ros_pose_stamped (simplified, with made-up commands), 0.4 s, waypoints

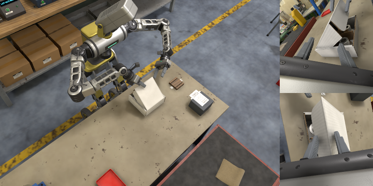R 434 -31 150, 42 50 -75, 88 -2 48, 40. L 450 119 132, 42 -89 -20, -70 -17 -70, 61. Base. Camera 1025 -786 1429, -35 45 -82, 70 70 8
right_pose: {position: {x: 0.4339, y: -0.0313, z: 0.1499}, orientation: {x: -0.624, y: -0.698, z: -0.350, w: 0.010}}
right_gripper: {position: 0.0396}
left_pose: {position: {x: 0.4503, y: 0.1189, z: 0.1324}, orientation: {x: 0.444, y: -0.636, z: 0.622, w: 0.107}}
left_gripper: {position: 0.0610}
base: {forward: 0.0000, left: 0.0000, turn_left: 0.000}

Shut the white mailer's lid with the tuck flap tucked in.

right_pose: {position: {x: 0.4212, y: -0.0319, z: 0.1206}, orientation: {x: -0.586, y: -0.698, z: -0.408, w: -0.059}}
right_gripper: {position: 0.0392}
left_pose: {position: {x: 0.4504, y: 0.1191, z: 0.1318}, orientation: {x: 0.444, y: -0.636, z: 0.622, w: 0.108}}
base: {forward: 0.0002, left: 0.0000, turn_left: 0.000}
